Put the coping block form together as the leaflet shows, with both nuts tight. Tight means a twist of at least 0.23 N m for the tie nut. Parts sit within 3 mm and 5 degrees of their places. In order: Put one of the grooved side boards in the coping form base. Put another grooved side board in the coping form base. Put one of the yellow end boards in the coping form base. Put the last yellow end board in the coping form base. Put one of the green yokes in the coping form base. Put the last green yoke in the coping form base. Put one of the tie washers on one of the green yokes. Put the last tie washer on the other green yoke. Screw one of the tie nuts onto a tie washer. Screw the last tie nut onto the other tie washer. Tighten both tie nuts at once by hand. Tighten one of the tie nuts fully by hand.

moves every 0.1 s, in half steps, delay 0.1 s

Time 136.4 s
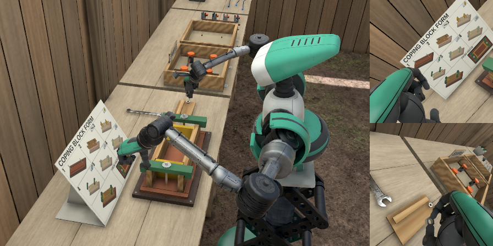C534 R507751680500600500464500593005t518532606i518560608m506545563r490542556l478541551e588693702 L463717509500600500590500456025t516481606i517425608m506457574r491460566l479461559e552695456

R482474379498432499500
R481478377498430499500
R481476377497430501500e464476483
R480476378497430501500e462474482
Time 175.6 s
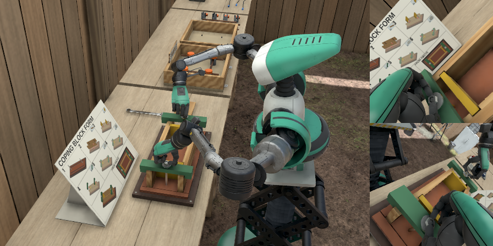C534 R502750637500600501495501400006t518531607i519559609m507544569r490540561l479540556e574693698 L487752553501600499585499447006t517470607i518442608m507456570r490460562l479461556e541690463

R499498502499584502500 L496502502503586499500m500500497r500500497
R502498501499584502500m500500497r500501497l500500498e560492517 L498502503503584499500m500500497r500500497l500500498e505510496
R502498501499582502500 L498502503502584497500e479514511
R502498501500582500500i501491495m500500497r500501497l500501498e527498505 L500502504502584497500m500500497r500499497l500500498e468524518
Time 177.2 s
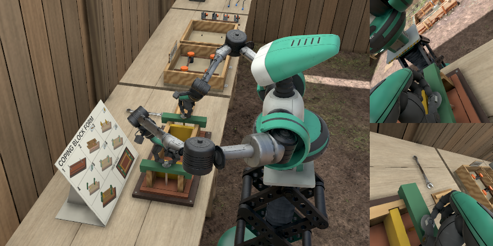C534 R504750638499600499465501594006t519532606i518560609m507545563r490543555l478542551e559684687 L488752554500600500401500516006t517468607i518441609m507455563r490457556l478458551e513695496

R500498500503516499500
Rt498502498i502491495 L499498497500500500500
Rt498499499i502493496
Ri501494496m500500501r500500501l501500501
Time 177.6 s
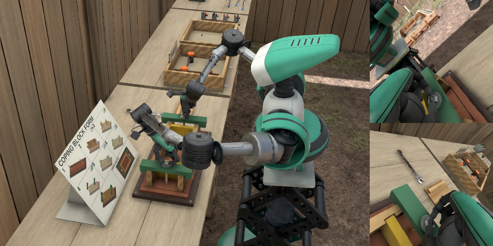C534 R504750638499600500479500598006t518531607i518559609m507545563r490543555l478542551e554682682 L488752554501600500405501530006t517469607i518441609m507455563r490457556l478458551e512692500

R500500500501498498500i501497498l500500501 L498500499500496500500t500498498i501506497
R500500496500492500500t501501500i499500500m499500500r500500499l499500500 L498500499500492500500t500499500i500501500
R500498496500472500500i499502501m500500499r500500499l500500499 L496500500502472501500t500501500i500499500
R499498497500436500500t501499501i499502501e540498534 L496500500501434503500t500502500i500498500e513500466
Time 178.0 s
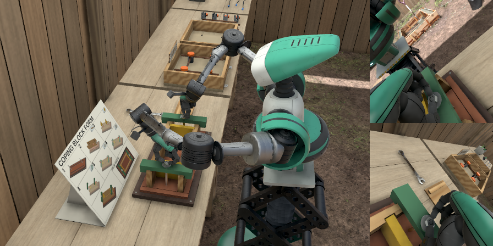C534 R504750638500600500474500597007t518531606i518560609m506545563r490543556l477542551e555682682 L488752554501600500404501526006t517468607i518440609m507455563r490457556l478458551e512693500

R500500500500406500500t501498500i500503500 L496500500501404503500t500503500i500498499
R502500501500394500500t500496500e587510561 L496498502502392501500t500504500i500498499
R500500500500394500500t499494500i499508499m500499504r500499502l500500501 L498500503503390499500t500506500i499493499m500501503r500501502l500501502
R498498499499394502500t499497500i499508498m500499506r500498506l501498505 L497498501502392501500t500504500i499493499m500501506r500501504l500501503e550498420
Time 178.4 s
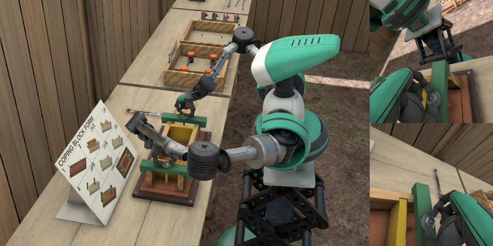C534 R503750638500600501419500558012t518528606i518564609m507545562r490542555l478542550e567683692 L487752554500600499409499459011t517472607i518436609m507455563r490457556l478458551e517694490

R498498499499394502500i499506498l501498504 L497500498500394500500t500501500i499495499r500503505l501503504
R499496502499400502500i500501500m500500506l501498506 L498498499502398501500i500499500m500500506r500501506l501501505
R499502502497406501500i500498500m500500506r500501504 L500500500503402499500i500501500m500500506
R496500500497410501500l501499504 L498498499502408501500r500500504l500500503
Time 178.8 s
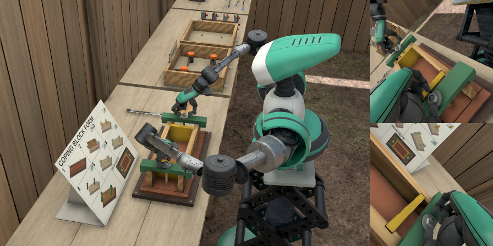C534 R503750638500600501402500478016t518526606i517569608m507544571r490541562l478539557e588691702 L486752554501600499470499405016t517474607i517431608m507456571r490459563l479461557e530694471

R496500500497414501500r500501503l500500502e512510503 L498500499502412501500i500501500e554494453
R497500501500416500500m500500501r500500502l500500502 L499500497502412501500r500500502l500500502
R497498501500416500500l500500501e475516499 L499498497501414503500
R498500499500414500500r500499501 L501500498499414502500r500500501e530496481
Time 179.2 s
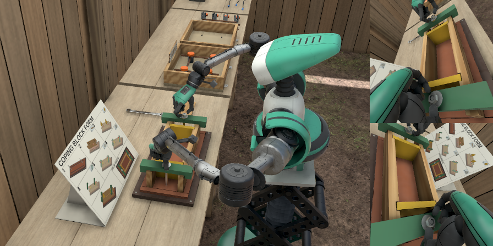C534 R503750638500600501429501430016t518526606i517568607m507544574r490541565l478539559e589692703 L486752553500600500526500404015t517474607i517432608m507456574r490459565l478461559e538693464

R498502499498414499500r500499501e453518488 L499500497500412500500
R497496498497414501500 L498496499502412501500e503502495
R502502497500410500500 L501502498499410502500
R500502496500404500500 L502500497499404502500
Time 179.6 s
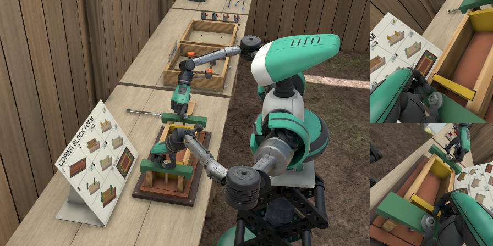C534 R503750638500600500494500400015t517526606i517568607m507544574r490540566l478539560e575697699 L487752553501600500583499445015t517474607i517432608m507456574r490460566l478461559e541694462

R499500497500398500500e416498457 L501496498499398502500
R501502498500394500500 L501500498499394502500
R502500497502394501500e419496444 L502500501499392502500
R504502498503394499500e427490442 L504500500499390502500
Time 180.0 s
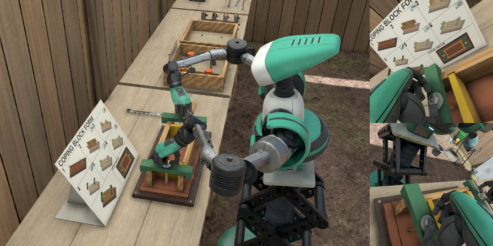C534 R503750637499600499558500418015t517526606i517568607m507544574r490540566l478539560e562697692 L487752553501600501600499508015t517474607i517432608m507456574r490460566l478461559e533689470

R503500499503392499500e439484442 L504498500497392501500
R502500501503392499500 L503498502498392499500e445476600
R502500501503414499500e466480459 L505498503498412499500e464466583
R502502501502456501500 L504498500497454498500
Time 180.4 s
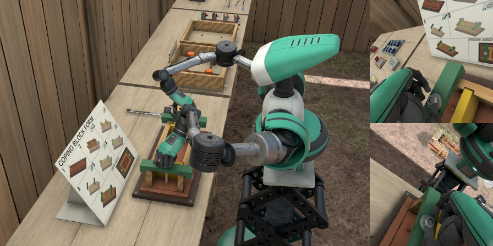C534 R503750636500600499598500482015t517526606i517568607m507544574r490540566l478539560e549694680 L487752553500600501565499576015t517474607i517432608m507456574r490460566l478461559e519685488

R502498501502486501500 L502498501498486499500
L502500501
hold
R500500500502498501500t500505500i501495500 Lt501495500i501505500
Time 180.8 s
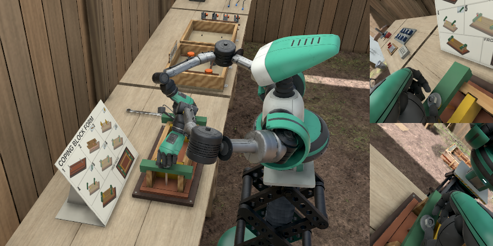C534 R504750637500600500600500494015t517526606i517568607m507544574r490540566l478539560e547693678 L488752553500600500555500584015t517474607i517432608m507456574r490460566l478461559e517682494

R502500501502492501500 L499500497
R503500502500490500500 L499500497500504500500i501505500
R503498499500498500500i500495500 L501500498500506500500i500505500
R503498499500508500500t500497500 L501500498500510500500t499503499i500505500
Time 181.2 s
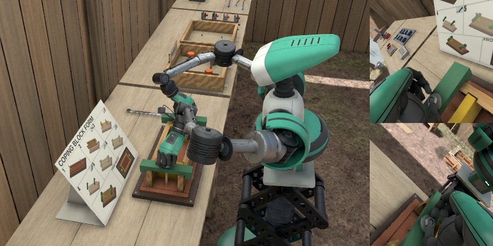C534 R504750637500600500600500499009t517529607i518564607m507544574r490540566l478539560e547693677 L488752553500600500556500583009t518470607i518437608m507456574r490460566l478461559e517682494

R500500500500518500500i500495500 L498500499500518500500t499503499i500505500
R500500500500528500500i501495500 L498498499500528500500i501505500
R500500500500542500500i501495500e514498515 L498498499500542500500i501505500
R498498499500562500500t500501500i500499500 L498500499500562500500t500498499i500502498
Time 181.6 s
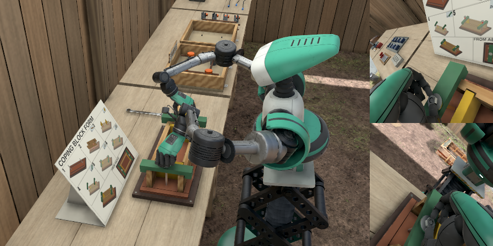C534 R504751637500600501598500478009t517527607i519558608m507544574r490540566l478539560e548693680 L487752552500600500573500569008t517473606i519443609m507456574r490460566l478461559e520682489

R496498500499588502500t500504499i500498499r500500499l501500499 L497500501498586499500t501494499i501504497m500500497r500500497l501500498e543502432
R496500500499606502500t501506498i501496497m500500497r500500497l501500497 L496502502499602497500t501492497i501506495
R496500502500612500500t500508497i501493496e568502557 L495502501501610498500t501493498m500500497r500500497l501499497
R496500502500610500500m500500497r500500497 L495502501501608498500m500500497r500500497
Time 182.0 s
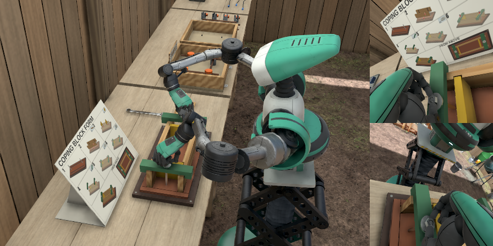C534 R503750637499600501566501425007t518530607i519559608m507544572r490540564l479539558e555694687 L487752553501600499599499515006t517470607i518442608m507456571r490460563l479461557e527684477

R499500502499606502500t500505497i501492495m500500497r500500497l501500497e583498552 L493502500501604498500t501495497m500500497r500500497l500500498e564536436
R499500502499602502500m500500497 L495504501501600498500m500500497r500500497l500500498
R499500502497594501500m500500497r500500497 L496504502503594499500m500500497r500500497l500500498
R501500503499588502500m500500497r500500497l500500498 L496504502503588499500
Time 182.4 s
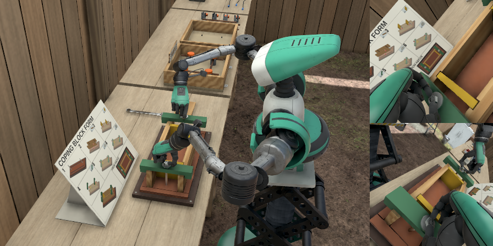C534 R502750637500600501495501400006t518531607i518559609m507544569r490540561l479539555e572694697 L487752553501600499581499442005t518469607i518441608m507456568r490460560l479460555e540691463

R501498503499586502500e565494520 L498504503503586499500m500500497r500499497l500499498e505510496
R502498501499586502500i502492495m500500497r500501497l500501498 L498502503502584497500
R502498501500586500500 L500502504502584497500i501507497m500500497l500499498e472510520
R502498501500584500500e529494506 L500502504501586498500
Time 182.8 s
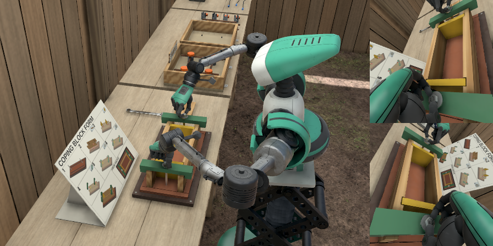C534 R502750638500600501436500423006t518532607i518560609m507544565r490540558l479540553e585693702 L486752554500600499532499405005t518469607i518441608m507456565r490459557l478459552e541693462

R503500499500584500500m500501498r499501499l500501499e512494503 L501502505501586498500t499496496i502508496m500499498r499499499l500499499e453514535
R503498499502588501500e497502501 L502502504502588497500
R503498499502592501500 L502502504502592497500e442510554
R503500499502598501500r500502499l500501499e448488485 L503500502499596497500i501507497r500499499
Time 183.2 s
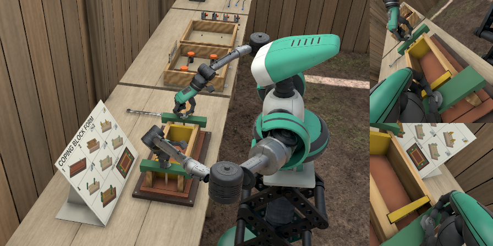C534 R503751639501600500401501486006t518532606i519560608m507545563r490541557l479541551e587693702 L486752554499600500460499408006t518468606i519441608m507455562r490458556l478458551e529697472

R503500499502604501500 L505500503499602497500
R503500499502610501500e405470459 L504500500499608497500e443498580
R503500499503612499500 L504500500499612497500i501509496e450486584
R503500499503612499500 L505500499499612497500
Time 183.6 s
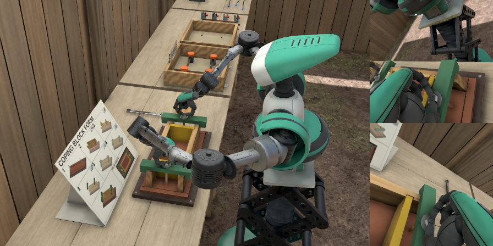C534 R503750639500600499415500553006t518532606i519560608m507545563r490543556l478542551e575689698 L487752554499600500411499454005t517468606i519441608m507455562r490457556l478458551e520696483

R503500499503612499500e405488433 L504500498499610497500e468488572
R501500498503602499500e424478433 L502500497498598499500e478480559
R501500498503562499500 L502500497498560499500
R500500500503522499500 Li501508496
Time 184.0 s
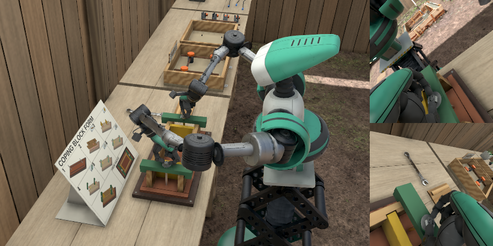C534 R504750638499600499474500597006t518532606i519560608m507545563r490543556l478542551e556684685 L488752554500600500404500527005t517468606i519441609m507455562r490457556l478458551e513693498

Ri501490495
hold
Rt499502499i501493496 Lt500498498i501506497
R500500500501494498500t500501500i501498499 L498500499500492500500t500499499i500502499
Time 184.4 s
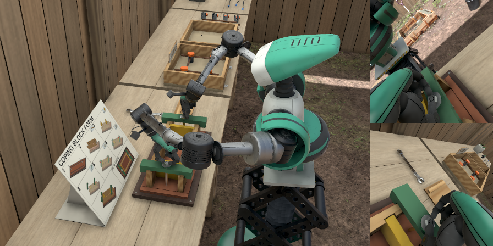C534 R504750638499600500478500598006t519532606i518560608m507545563r490543556l478542551e554683683 L488752554500600500405500530005t516468606i518441609m507455562r490457556l478458551e512692500

R499500497501480498500t500499500i501501500 L497500501500478500500t500501500i500499500
R498500499500444500500t500498500i501502500e535494528 L497500501502442501500t500502500i500499500
R500500500500410500500t500497501i500502500 L496500502502410501500t500503501i500498500e518506450
R502498501500396500500t500497501i500503500 L496500502502394501500t500503500i500498500
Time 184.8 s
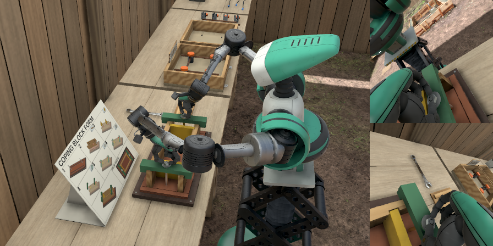C534 R503751638500600501443500582009t519530607i519562609m507545563r490543556l478542551e561683688 L487753554500600500400500493008t516470606i518438609m507455562r490457556l478458551e514693494

R500498500500392500500t499494500i499507499m500499502r500499502l500499501e596522562 L497498501502390501500t500506501i499493499m500501502r500501502l500501501e541500424
R498500499499392502500t499496499i499507498m500499506r500498504l500499504 L497498501500392500500t500504500i499493499m500501506r500501504l500502503
R498498499497394501500t499498499i499504499m500498507r500499503l501498506 L497498501500392500500t501502500i499494499m499500507l501502505
R499500502498398499500t499500500i499501500m500499507r500499506 L498500499502396501500i500499499m500500506r500501506l501501503e560502424
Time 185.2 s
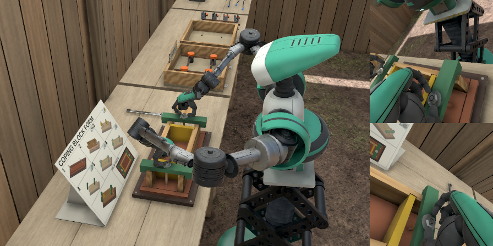C534 R503751638501600501401500517016t518525606i518569607m507543568r490541559l478540554e581689700 L487753554500600498436499423016t516475607i517431608m507456567r490459559l478460554e524694478

R497498501499402502500m499500506r500499505l500500502 L499498497502400501500m500500506l501502503
R497498501499408502500r500500504l500500502 L499500497502406501500m500501505r500500504l501502503
R497500501497412501500i500499500r500500502e517510503 L499500497502410501500i500501500r500500502e555498451
R497500501498414499500r500500502 L498500499501412503500r500500502l500500502
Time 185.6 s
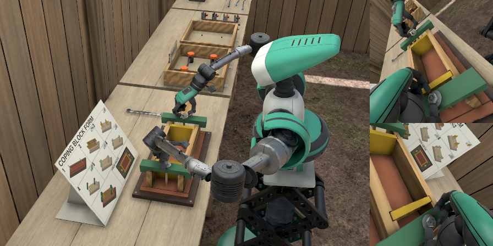C534 R503750638500600502410501457016t517525607i517569608m506543574r490541564l478540557e589693703 L486752553501600499493499400015t517474607i517432607m506457573r490459564l479462558e533694468

R496498500500416500500l500500502 L498498499501414503500
R497500498498414499500 L501500498500414500500r500500502
R498500499498414499500r500500501 L501500498500414500500l500499501
R499502497500414500500l501499501 L499500497499414502500
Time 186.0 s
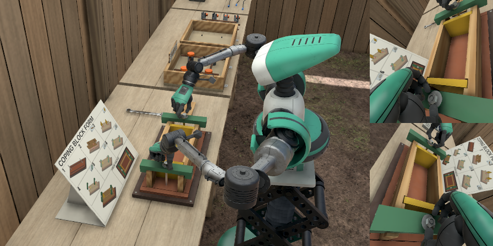C534 R502750638500600501453501412015t517525607i517568608m506543574r490541566l478540559e585694702 L487752553501600500553499415015t517474607i517432607m506457574r490459566l478461559e542694462

R499502497500412500500 L499500497499410502500e486504508
R502500497500404500500e424506468 L501498498501402503500
R501500498500398500500 L501500498501396503500
R499496497500396500500e416494450 L500494500498394503500
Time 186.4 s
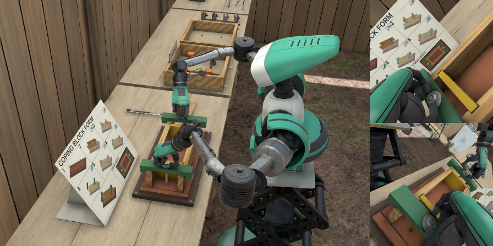C534 R503751637499600501520501402015t517526607i517568608m506543574r490540566l479539560e571696697 L487752553501600501595499468015t517474607i517432607m506457574r490459566l478461560e540694463

R502502497501394498500 L503500499497394501500
R503502499501392498500e428488441 L503498499499392502500
R503502499503392499500 L504498500499392502500
R503500499502394501500e450484447 L505498503497392501500e443478599
